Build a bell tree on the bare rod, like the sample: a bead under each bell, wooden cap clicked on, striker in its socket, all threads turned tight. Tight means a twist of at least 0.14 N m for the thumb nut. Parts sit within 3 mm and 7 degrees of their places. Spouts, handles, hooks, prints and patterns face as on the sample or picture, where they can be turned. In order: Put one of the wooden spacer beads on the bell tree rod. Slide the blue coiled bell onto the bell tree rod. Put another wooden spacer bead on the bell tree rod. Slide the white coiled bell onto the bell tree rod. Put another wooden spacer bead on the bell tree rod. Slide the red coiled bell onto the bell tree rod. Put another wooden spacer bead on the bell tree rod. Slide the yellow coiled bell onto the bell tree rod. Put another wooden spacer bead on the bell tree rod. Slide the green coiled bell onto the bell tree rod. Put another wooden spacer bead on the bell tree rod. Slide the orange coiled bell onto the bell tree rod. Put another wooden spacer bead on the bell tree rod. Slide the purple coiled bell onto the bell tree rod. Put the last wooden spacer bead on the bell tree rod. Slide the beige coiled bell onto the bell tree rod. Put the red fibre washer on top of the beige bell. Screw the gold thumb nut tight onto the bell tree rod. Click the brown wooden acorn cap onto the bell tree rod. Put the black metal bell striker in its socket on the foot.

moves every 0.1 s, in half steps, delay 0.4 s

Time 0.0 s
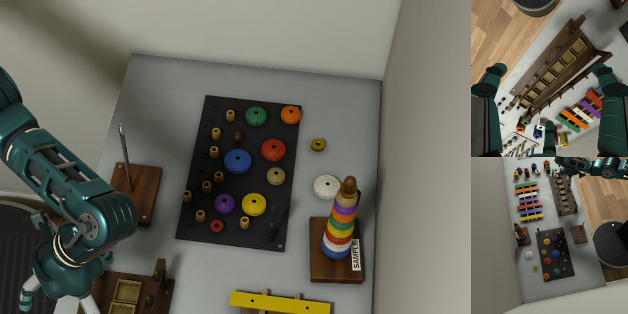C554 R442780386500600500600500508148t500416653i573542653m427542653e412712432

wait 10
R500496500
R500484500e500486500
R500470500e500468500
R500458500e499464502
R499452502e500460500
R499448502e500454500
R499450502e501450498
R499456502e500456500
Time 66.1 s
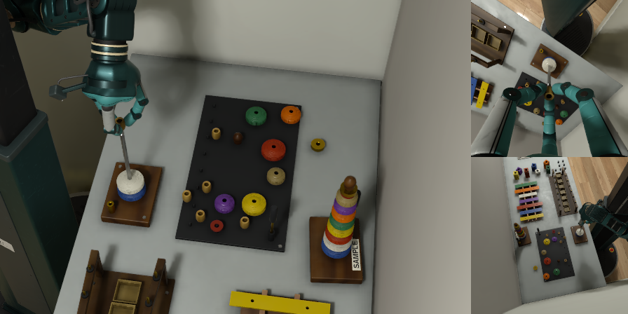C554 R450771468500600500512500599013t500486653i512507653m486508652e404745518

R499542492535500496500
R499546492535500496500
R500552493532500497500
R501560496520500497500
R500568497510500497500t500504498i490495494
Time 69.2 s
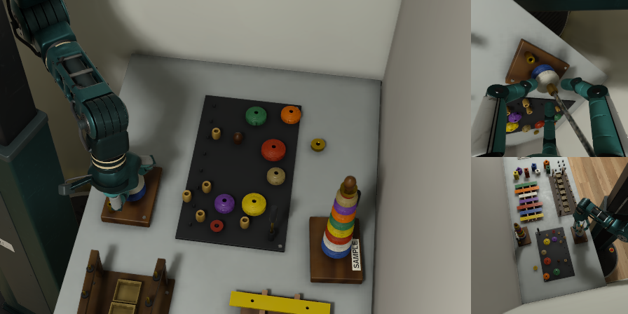C554 R450808464506588547510453588050t500466652i529517653m471517653e414746509

R568496488490488500500
R584498507487484501500
R593502522483480500500
R594506534481478499500
R591510545480476497500
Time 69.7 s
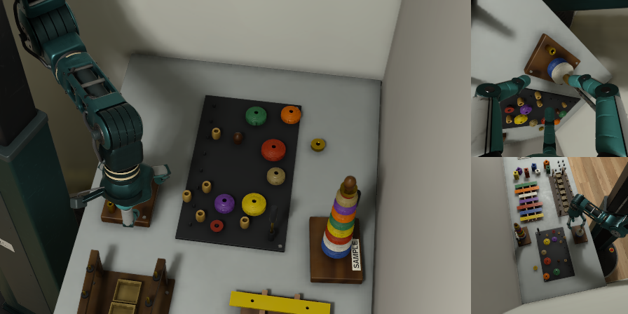C554 R456806456504589545508455589072t500455652i538522653m462522653e420745501

R588512552478474496500
R584512557478474496500
R580514559479474495500
R578516563480474493500
R577518564483474493500
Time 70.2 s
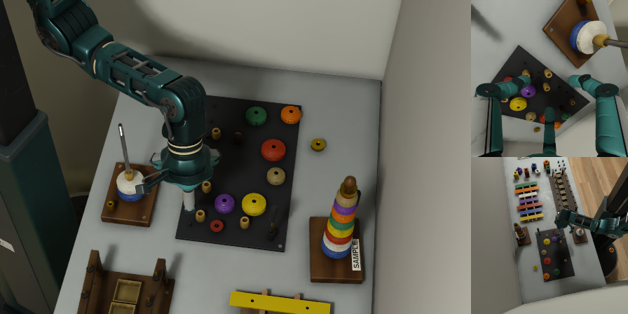C554 R482807463496596528488472595072t500455652i538522653m461522653e428744501

R575520567483474493500
R572522568486476492500
R570522567489478492500
R563522559492482494500
R554520552495486496500
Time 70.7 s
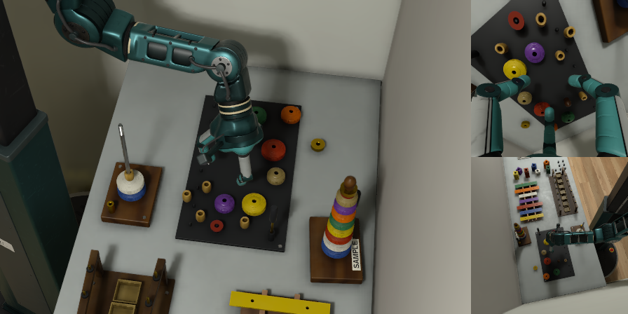C554 R504812479496600509464490593072t500455652i538522653m461522653e435743506

R537514537500492497500
R523508522501494498500
R510504510
hold
hold
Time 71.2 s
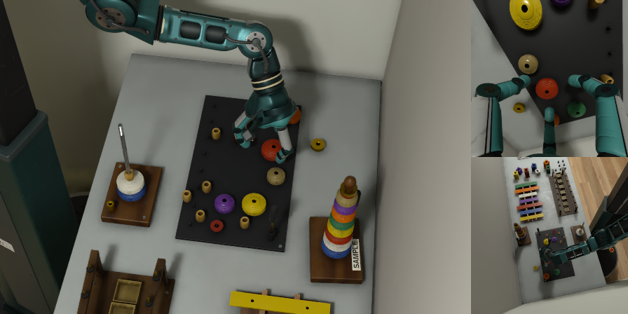C554 R519817493499600500449500586073t500455652i538522653m461522653e448738511

hold
R498516499t500503500i497498500m502499500
R498530499t500505500i495497500m504497500
R500534500
R501528498t500505500i495497500m504497500
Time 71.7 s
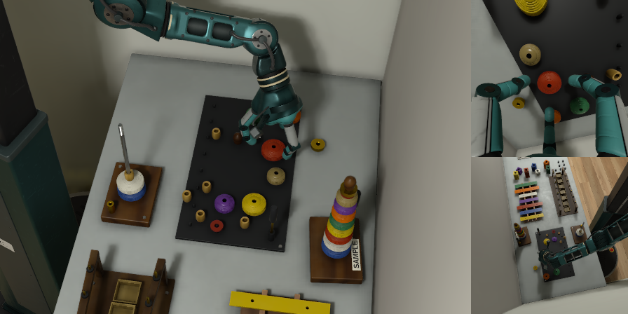C554 R523818496500600500447500585073t500455652i538522653m461522653e452737512

R500518500t500505500i495497500m504497500
R500508500t500505500i495497500m505497500
Rt500505500i495497500m505497500
R500500500t500505500i495497500m505497500
Rt500505500i495497500m505497500
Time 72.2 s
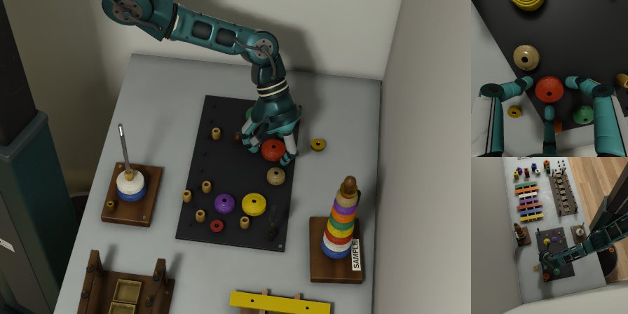C554 R522825496500600500447500585061t500461652i533519653m466520653e455735512

Rt500505500i495497500m505497500
Rt500502499i496498498m504498498
Rt500505498i492495497m508496497
Rt500508497i489494495m510494496
Ri490494496
R500498500t500507498
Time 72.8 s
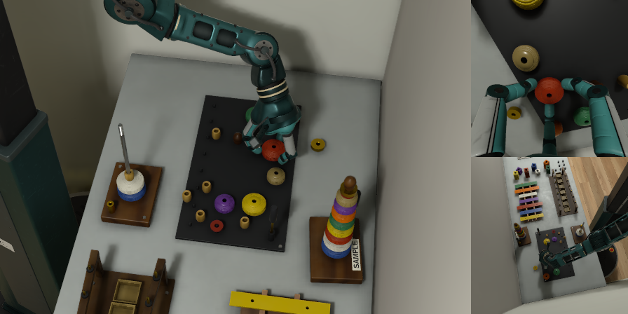C554 R523826496500600500447500585048t500468653i527516653m472516653e456734512

R500486500
R498468499500502500500
R490446497500504500500
R478428493500508500500
R459418488500514500500
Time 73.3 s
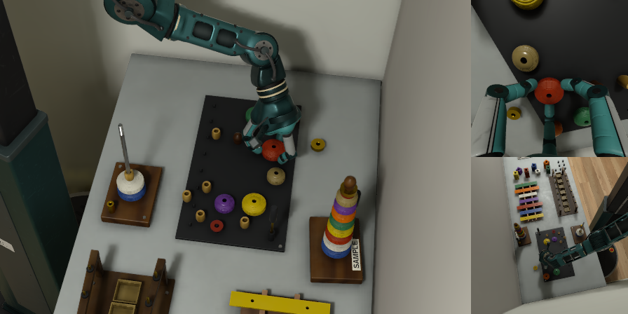C554 R523826496500600500447500585046t500468652i526515652m472516652e456734512

R444416481500518500500
R432422477500522503500
R427428474500524503500
R424432471500526503500
R423436470499526502500
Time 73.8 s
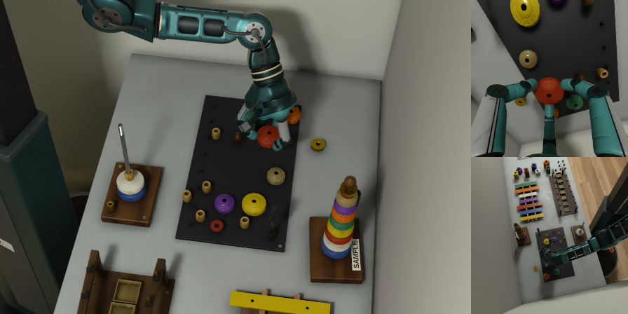C554 R518811495501600500452500588046t500468652i526515652m472516652e444740511

R419438468500526500500
R418440467500526500500
R419442465500528503500
R417444464500528503500
R418446462499526502500
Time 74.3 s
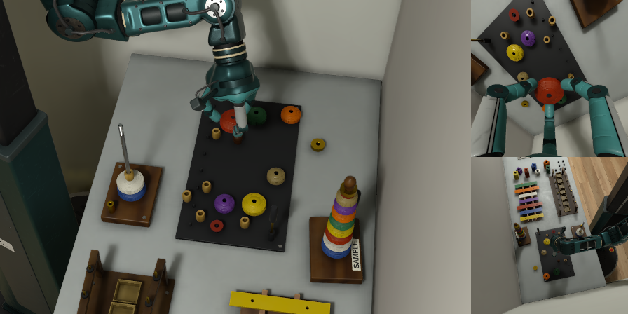C554 R499791488501600500472500596046t500468652i526515652m472516652e429744511

R417448461499524502500
R414452462500522503500
R411460462500520503500
R417472464499516502500
R427486471499510502500
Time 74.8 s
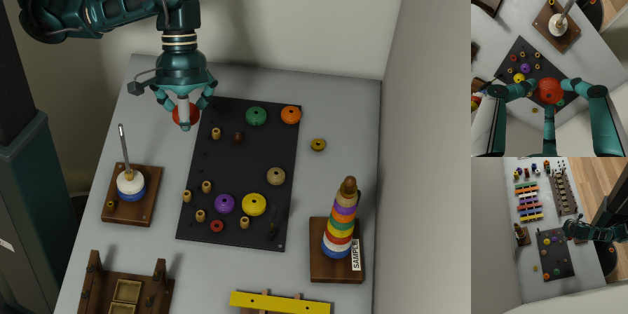C554 R479777480501600501494500600046t500468652i526515652m472516652e418746511

R447496481
R467500488499502502500
R486500495
R497500498
R500500500499500502500
